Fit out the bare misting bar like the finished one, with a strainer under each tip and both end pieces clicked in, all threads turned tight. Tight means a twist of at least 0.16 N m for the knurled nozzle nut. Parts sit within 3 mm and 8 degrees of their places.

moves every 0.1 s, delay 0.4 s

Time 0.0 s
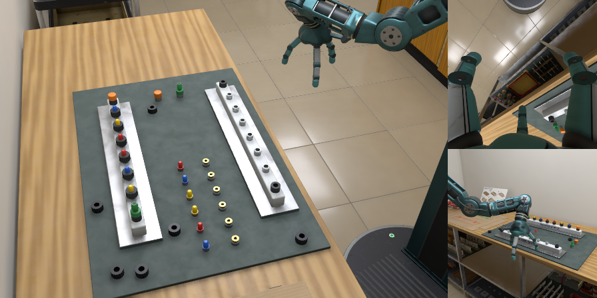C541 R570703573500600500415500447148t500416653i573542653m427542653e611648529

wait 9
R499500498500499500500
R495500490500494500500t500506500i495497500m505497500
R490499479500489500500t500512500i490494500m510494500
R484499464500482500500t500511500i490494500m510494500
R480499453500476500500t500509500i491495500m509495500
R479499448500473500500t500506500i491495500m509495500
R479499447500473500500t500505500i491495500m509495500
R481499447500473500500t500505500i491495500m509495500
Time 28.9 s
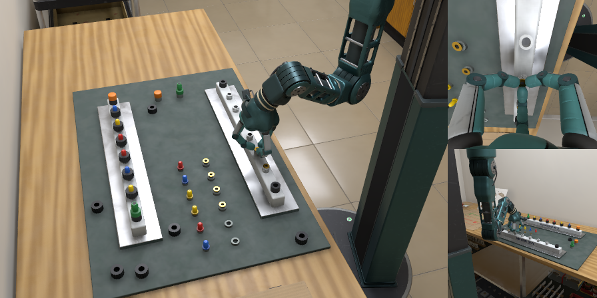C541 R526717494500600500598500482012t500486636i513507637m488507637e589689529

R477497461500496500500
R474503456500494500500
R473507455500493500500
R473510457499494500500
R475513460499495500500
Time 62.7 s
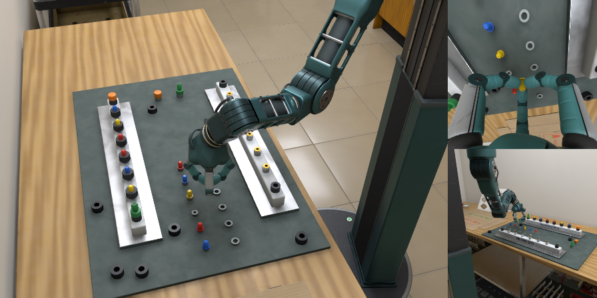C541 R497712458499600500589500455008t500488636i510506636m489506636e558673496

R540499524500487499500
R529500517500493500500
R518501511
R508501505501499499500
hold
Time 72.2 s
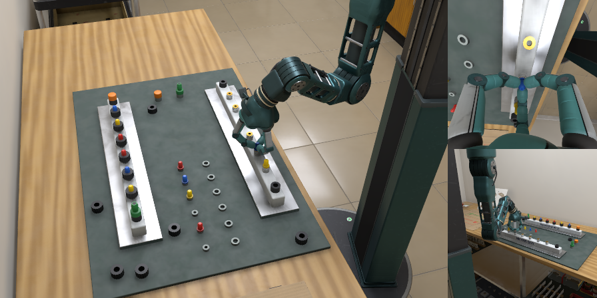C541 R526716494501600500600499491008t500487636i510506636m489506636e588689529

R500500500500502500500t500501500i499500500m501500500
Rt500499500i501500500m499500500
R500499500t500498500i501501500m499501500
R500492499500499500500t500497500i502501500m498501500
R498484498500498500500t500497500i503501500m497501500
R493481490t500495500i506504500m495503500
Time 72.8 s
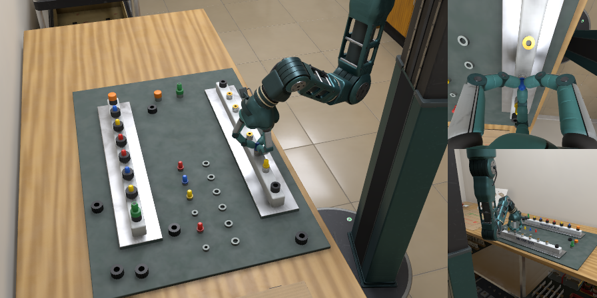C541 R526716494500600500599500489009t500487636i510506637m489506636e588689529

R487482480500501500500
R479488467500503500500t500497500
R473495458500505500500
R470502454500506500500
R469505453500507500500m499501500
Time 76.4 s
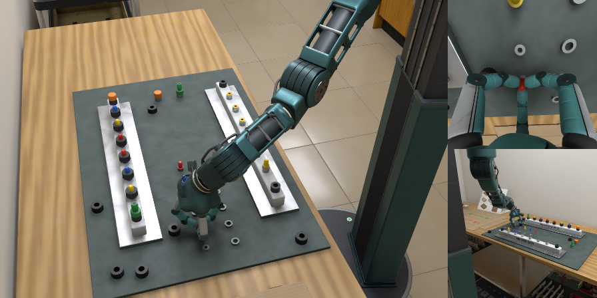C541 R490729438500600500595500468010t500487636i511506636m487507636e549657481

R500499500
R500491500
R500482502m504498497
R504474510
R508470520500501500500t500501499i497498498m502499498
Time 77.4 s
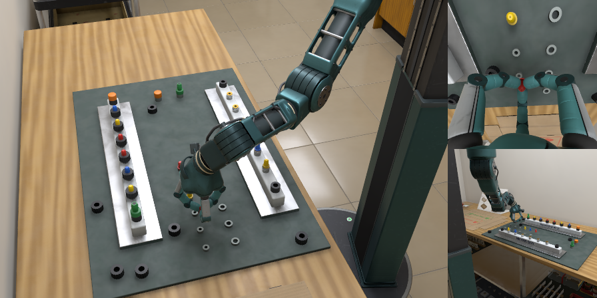C541 R492718443499600499594501467008t500487636i510505636m488507635e552663486

R523492552501503499500
R523494553500504499500
R523496553500504499500
R523497552501503499500
R523498551501503499500
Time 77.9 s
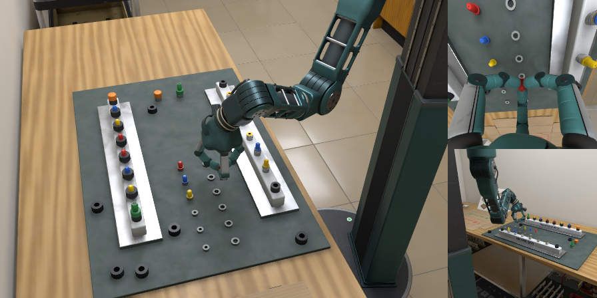C541 R503709469499600500593501463008t500488636i510505636m488507636e563678502

R522499550
R520500546501501500500
R515501535
R510501522
R505500510
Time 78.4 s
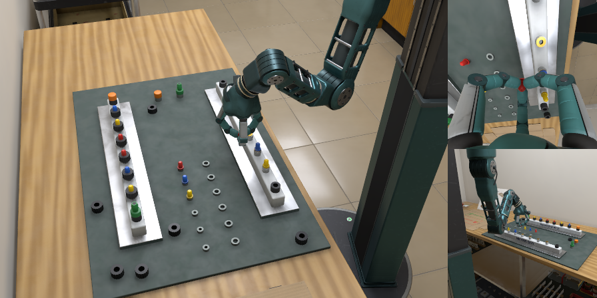C541 R516707496500600499590500457008t500488636i510505636m488507636e575686519

R501500503
hold
hold
R500507500
R500514499
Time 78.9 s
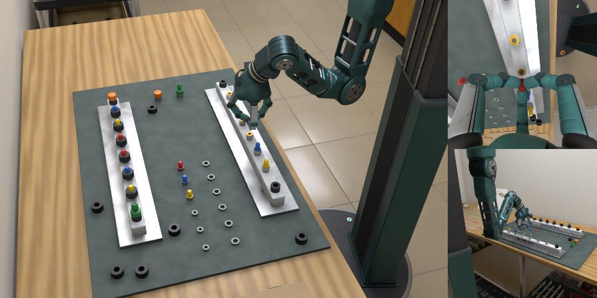C541 R522707510500600499590500457008t500488636i510505636m488507636e585689528

R500516499
R499515499
R500512500
R500509501500501500500
hold
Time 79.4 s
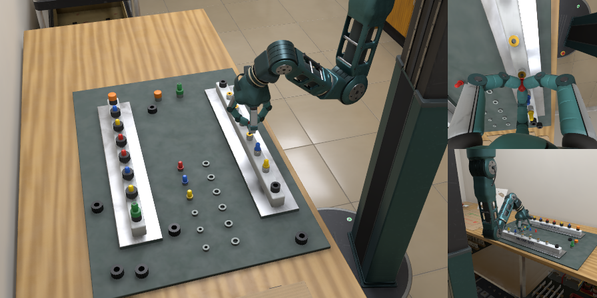C541 R522710510500600500590500457008t500488636i510505636m488507636e586689528

R500501500
hold
hold
R500500500500501500500t500502499i497498498m503498498
R500500500500502500500t500501499i499499499m501499499
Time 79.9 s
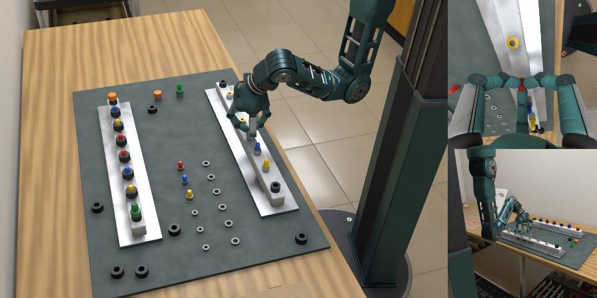C541 R521716510500600500590500456008t500488636i510505636m488507636e589689530

Rt500499500i501500500m499500500
R500498500t500498500i501501500m499501500
R500492500500499500500t500498500i502501500m498501500
R498485499500498500500t500497500i502501500m498501500
R490481496t500495500i506503500m495503500
R481481493500501500500t500495500i506503500m496502500
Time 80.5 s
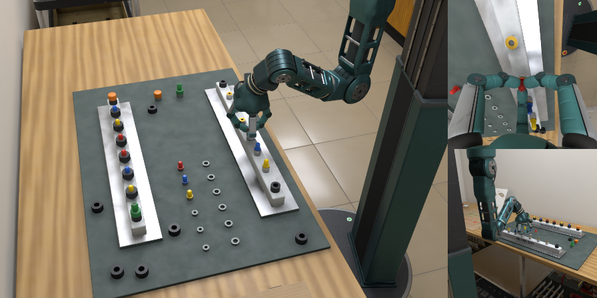C541 R522716510500600500589500455010t500487636i510506636m487507636e588689530

R468488488500504499500
R457497483500505499500
R452504480500507500500t500499501
R451509481500508501500
R452513481500508501500
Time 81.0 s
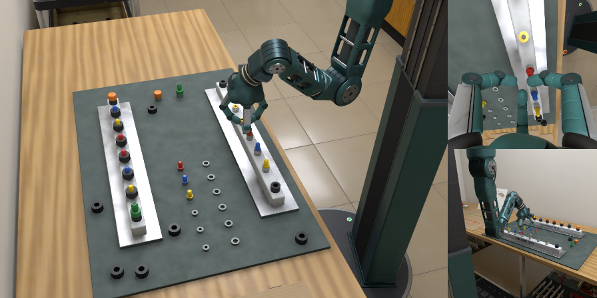C541 R516707507500600500589500455022t500481636i516509636m483510636e581688526

R453516481500508501500m500500501
R457518483500507501500
R461519485500505501500
R471516489
R482511493
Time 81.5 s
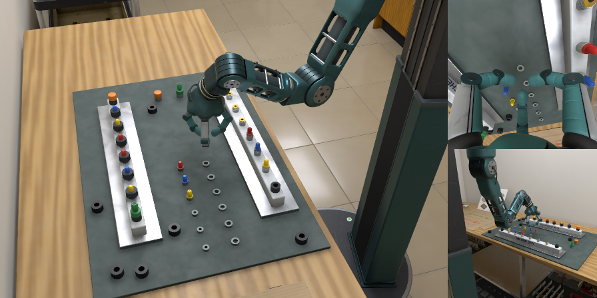C541 R493711498501600500583499445024t500479637i517510636m482510636e561681516

R492506496
hold
hold
hold
R501507500
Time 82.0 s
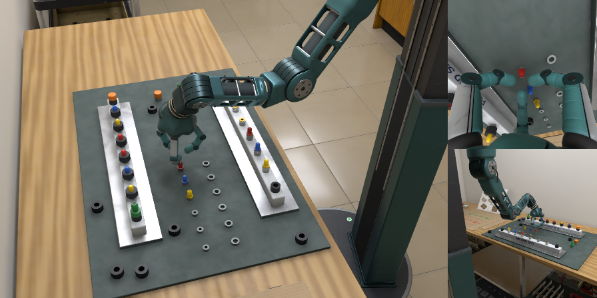C541 R475719491501600500579500439024t500479637i517510636m482510637e547672509

R501514500
R501519500
R500520500
R500516500
R500511500
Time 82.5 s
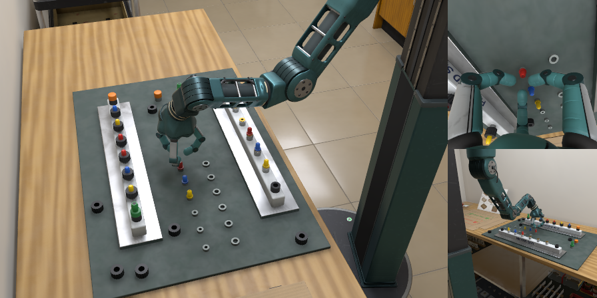C541 R475720491500600500579500439024t500479637i517510636m482510637e547672509

hold
hold
hold
R500500500
Rt500503500i498499501m503498500
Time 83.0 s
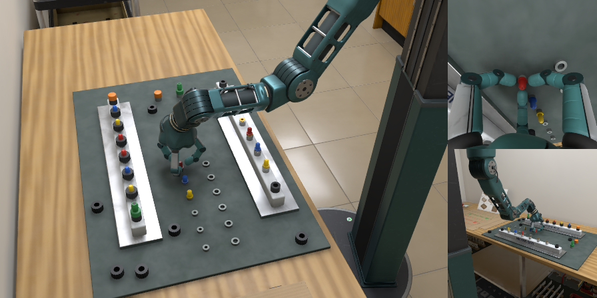C541 R475729491500600500579500439024t500479637i517510636m482510637e548673509

Rt500505500i496498501m505497500
Rt500505499i496498500
Rt500505500i495497500m505497500
Rt500504500i495497500m505497500
Rt500504500i495497500m505497500
Rt500499500i499499499m501499499
Rt500501498i497498497m503498497
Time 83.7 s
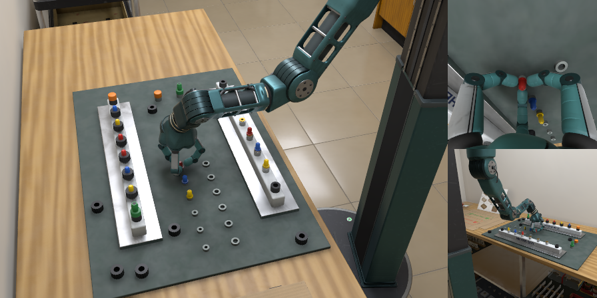C541 R475730491500600500579500439016t500484637i514508637m486508637e548673510

Rt500503497i494497495m506497495
Ri495497496
R500499500
R500493501
R501485501
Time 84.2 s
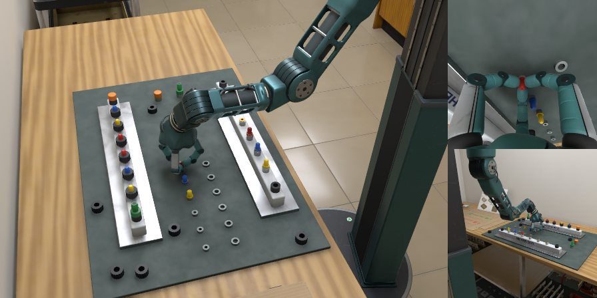C541 R475730491500600500579500439009t500486637i511506637m489506637e548673510

R504477504
R509471508
R518470515
R527473521
R533478526500499500500
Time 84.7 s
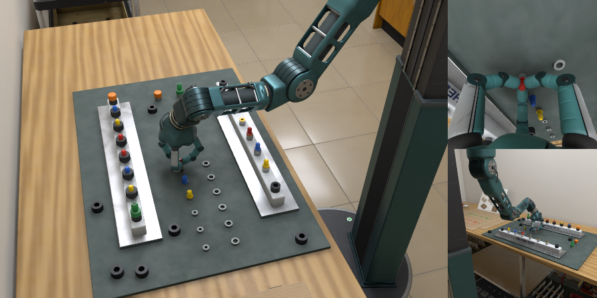C541 R475728491500600500579500439008t500487636i511506636m490506636e548673510

R536483530
R537488532
R538491532500499499500
R539495532
R538497531
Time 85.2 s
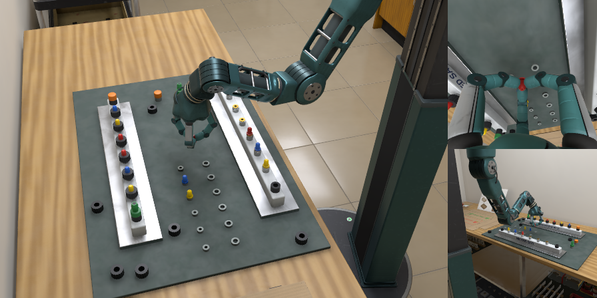C541 R486712500499600500579500439008t500487636i511506636m490506636e556679515

R536498529501499499500
R532499526
R524500519
R515500512
R507500506
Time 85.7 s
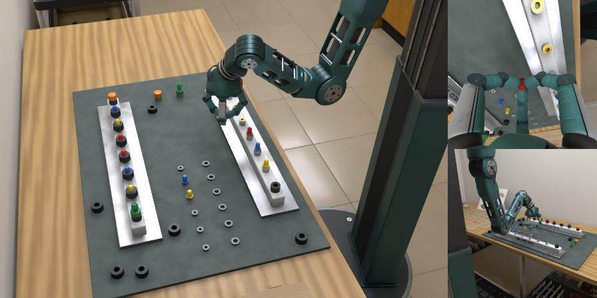C541 R506708516499600499580500440008t500487636i511506636m490506636e573686525

hold
hold
hold
R499507500
R498514500
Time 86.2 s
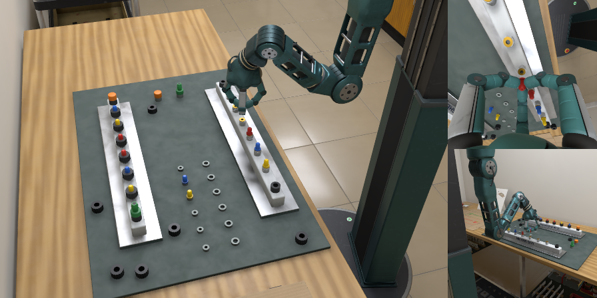C541 R517707525500600500581500441008t500487636i511506636m490506636e583688529

R499517500
R500515500
R500512500
R500509500
R500505500i496496497m504496497
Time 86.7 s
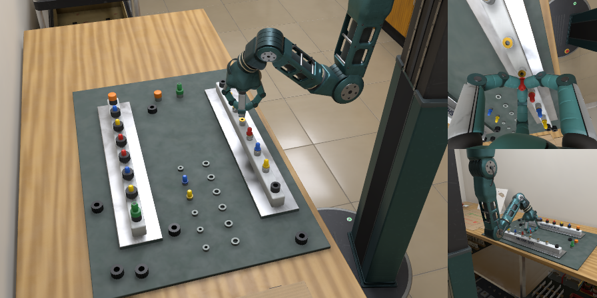C541 R517710525500600500581500441008t500487636i511506636m490506636e584689530

Ri496496497m504496497
Ri496496497m504496496
Ri496496497m504496497
Rt500502499i497497498m503497497
R500500500500501500500t500501499i499499499m501499499
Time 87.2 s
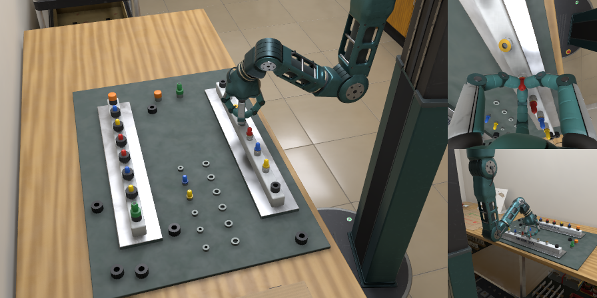C541 R517716525500600500581500441008t500487636i511506636m490506636e587689531

R500500500500503500500t500499500i501500500m499500500
R500499500t500498500i501501500m499501500
R500498500t500498500i502501500m498501500
R500492500500499500500t500497500i502501500m498501500
R499486499500497500500t500495500i505503500m494503500
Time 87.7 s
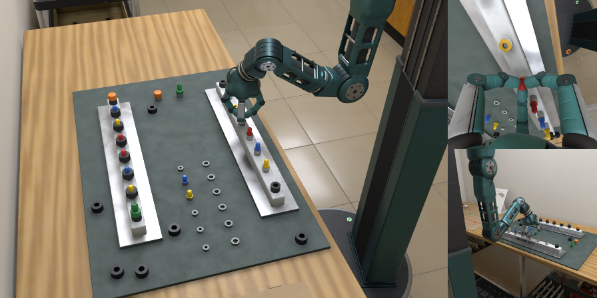C541 R517716525500600500581500441008t500487636i511506636m490506636e587689531

R496483492i505503500m494503500
R491483484500498500500
R483487472500496500500t500498501
R478493462500493500500
R476498457500491500500
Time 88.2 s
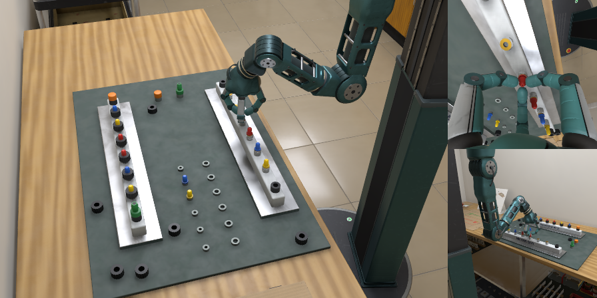C541 R517713525500600500580500440014t500484636i513508636m487507637e586689530

R475502456500489500500
R475505456499488500500
R475507456499487500500
R475509456499486500500
R475511457500487501500
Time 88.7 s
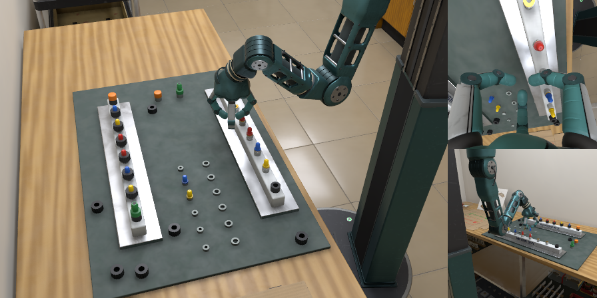C541 R508707510500600500586500449025t500479637i518510636m482510637e573686523

R475513456499488501500
R475514457499489501500
R477514460499492500500
R480514465499495500500
R485512474499497501500
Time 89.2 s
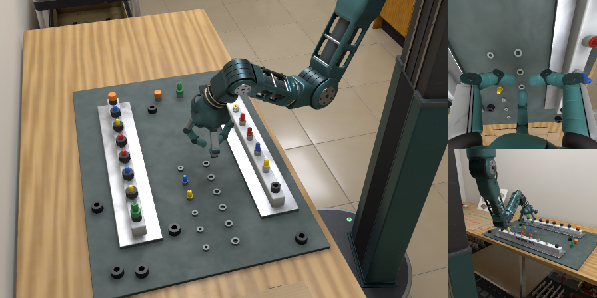C541 R494711486500600501595500470025t500479637i518510636m482510637e562681512

R490509484
R495504493
hold
hold
R500507501
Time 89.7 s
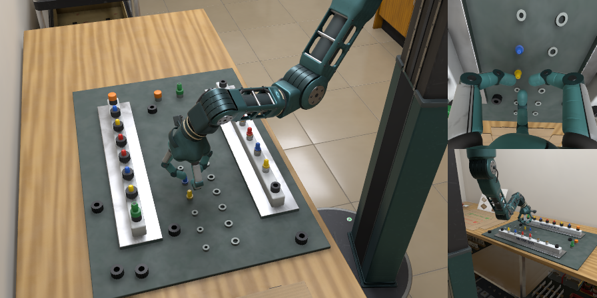C541 R483719466501600500599499483025t500479637i518510636m482510637e552673502

R501514500
R501519500
R501519500
R501516501
R500510500
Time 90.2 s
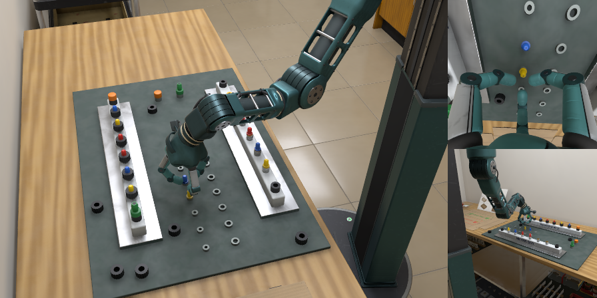C541 R482720464500600500599500483025t500479637i518510636m482510637e552672501

R500505500
hold
hold
hold
Rt500506500i496497500m505497500
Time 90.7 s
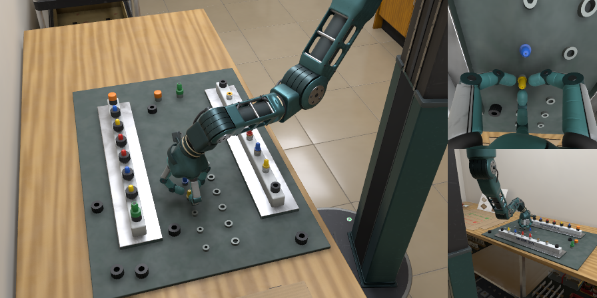C541 R482729464500600500599500483025t500479637i518510636m482510637e552673501

hold
Rt500505500i496497500
Rt500504500i495497500m505497500
Rt500504500m505497500
Rt500504500i495497500m505497500
Rt500500499i499499499m501499499
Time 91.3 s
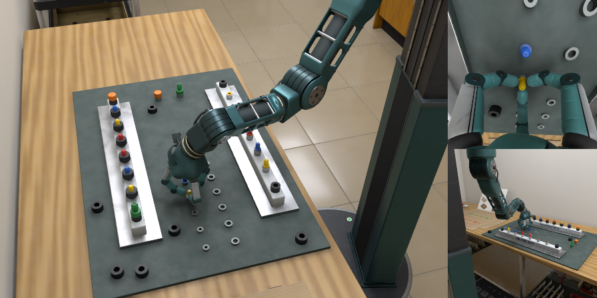C541 R482729464500600500599500483016t500484637i515508637m486508637e552673502

Rt500502497i496498496m504498496
Rt500504496i495497495m505497495
Rt500504497
R500496500t500503498
R500488501
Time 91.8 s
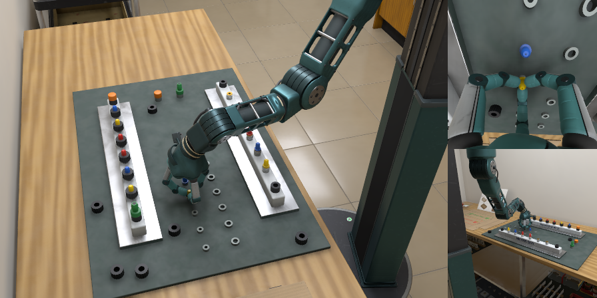C541 R482729464500600500599500483009t500487637i511506637m489506638e552673502

R502479505
R504473512500502500500
R508472522500504500500
R513475532500506500500
R517479540501508499500
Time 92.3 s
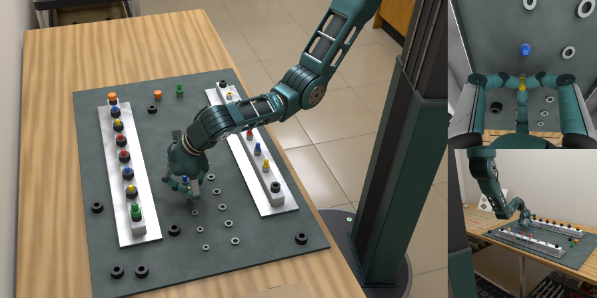C541 R482727464500600500599500483008t500487636i511506636m490506636e552673502

R518483545501511499500
R518487548500513499500
R519491549500515499500
R519493549501516499500
R519494549501516500500
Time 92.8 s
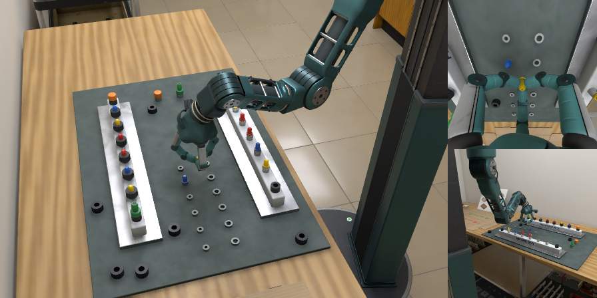C541 R489713480499600500596500473008t500487636i511506636m490506636e557678508

R519495549501515500500
R519497549501515499500
R519498549501514499500
R519498549501512500500
R519499548500510500500
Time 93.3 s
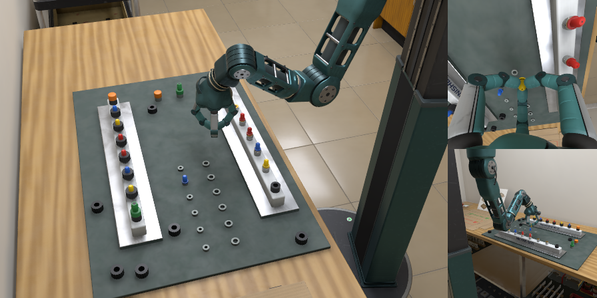C541 R498708503499600499587500450008t500487636i511506636m490506636e565684519

R518500544500507499500
R515500536501504499500
R510500526
R505500514
R502500506
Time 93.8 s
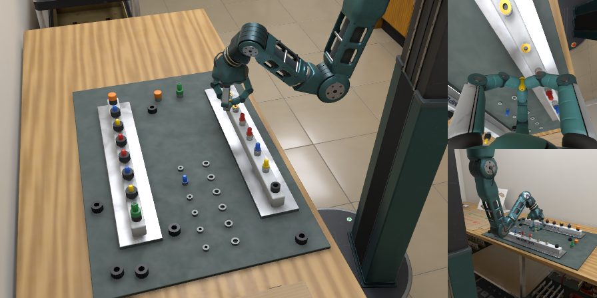C541 R509707532500600499572500430008t500487636i511506636m490506636e574687528

R500500501
hold
hold
R499507499
R499514499
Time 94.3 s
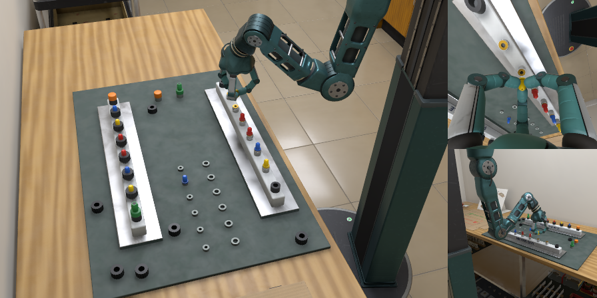C541 R513707542500600500570500429008t500487636i511506636m490506636e579688531

R499517499
R499515500
R500512500500501501500
R500509500
R500505500500500500500
hold
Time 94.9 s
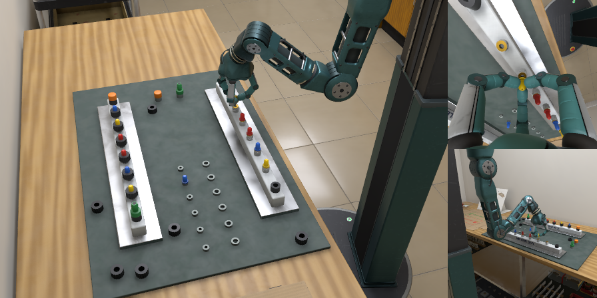C541 R512713541500600500570500429008t500487636i511506636m490506636e581688531

hold
R500500500500501500500t500502499i497497498m503497497
R500500500500502500500t500501499i499499499m501499499
R500499500500502500500t500499500i501500500m499500500
R500498500t500499500i501501500
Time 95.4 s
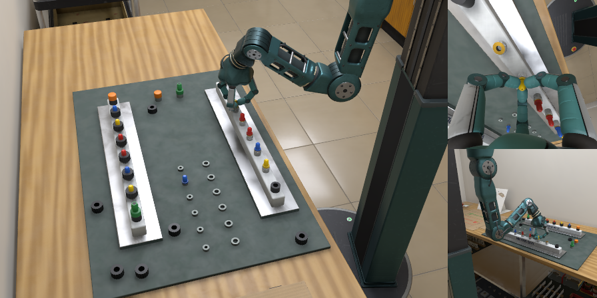C541 R512716541500600500570500428008t500487636i511506636m490506636e583688532

R500492500500499500500t500498500i502501500m498501500
R499486498500497500500t500497500i502501500m498501500
R495482491t500494500i505503500m494503500
R490482482500498500500i505503500
R484487470500495500500
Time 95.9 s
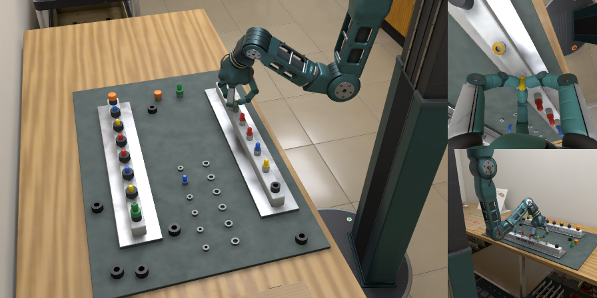C541 R513715541500600500568500427011t500486636i512507636m489507636e583688531

R479493460500492500500m498501500
R476499456500490500500
R475503454499488500500
R476506454499486500500
R476507454499485500500
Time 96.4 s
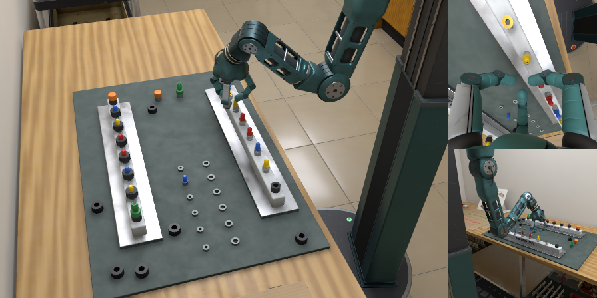C541 R507707532500600500573500432023t500480636i517510636m483510636e575687529

R476509455500485500500
R476510455500485501500
R476512455499487501500
R476513456499488500500
R477514459499491500500
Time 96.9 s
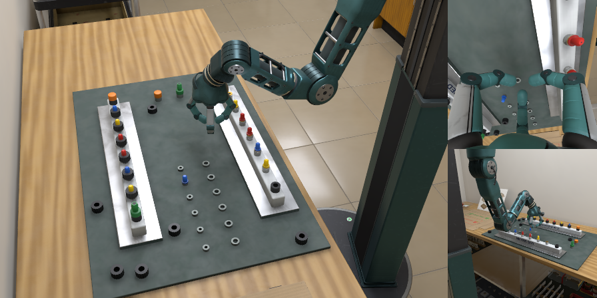C541 R494710507500600500587500451024t500480636i518510636m483510636e564684521

R480514464499494501500
R485512473
R491509483500499501500
R495504493
hold
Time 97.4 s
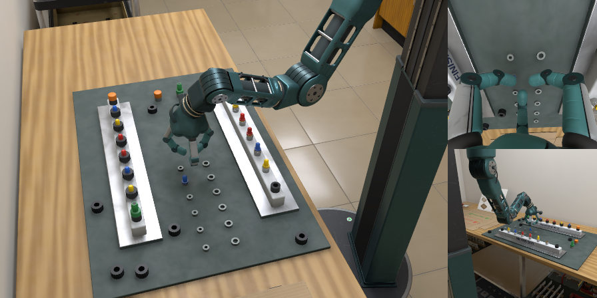C541 R482716484501600500596499471024t500480636i518510636m483510636e555677511

R500500501
hold
R500502500
R501507500
R501513500
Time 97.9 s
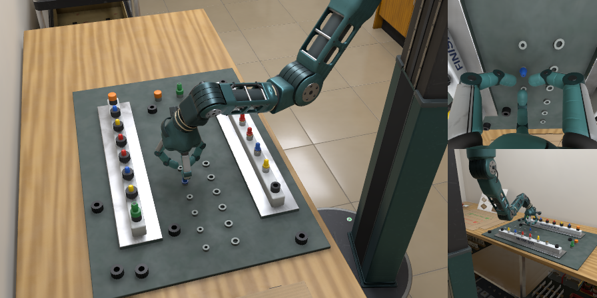C541 R478719477500600501596500473024t500480636i518510636m483510636e551674506

R501518500
R501520500499500500500
R501516500
R500511500
hold
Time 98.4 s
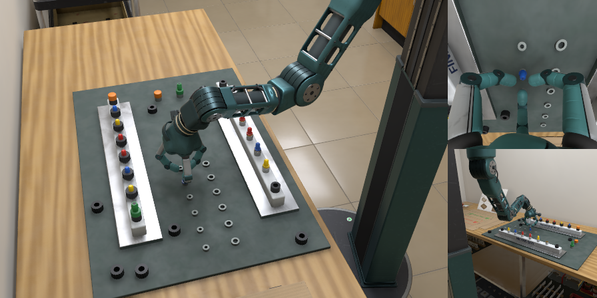C541 R478722478500600500596500473024t500480636i518510636m483510636e551674507

hold
hold
hold
Rt500503500i498499500m502499500
Rt500505500i496498500m504498500
